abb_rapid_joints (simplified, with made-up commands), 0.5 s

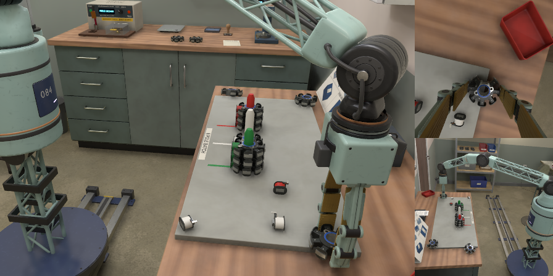R joints 28 77 38 0 65 -34, 988 -514 892, 0 0 -100, 10 -100 0, 86. Torso joints 262. Base. Camera 807 -1071 1384, -10 88 -46, 99 12 1
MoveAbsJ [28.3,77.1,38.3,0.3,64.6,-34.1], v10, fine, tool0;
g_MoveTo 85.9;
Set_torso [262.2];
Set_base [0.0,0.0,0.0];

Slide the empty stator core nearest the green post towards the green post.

MoveAbsJ [26.8,73.7,44.8,0.2,61.6,-32.5], v80, fine, tool0;
g_MoveTo 76.3;
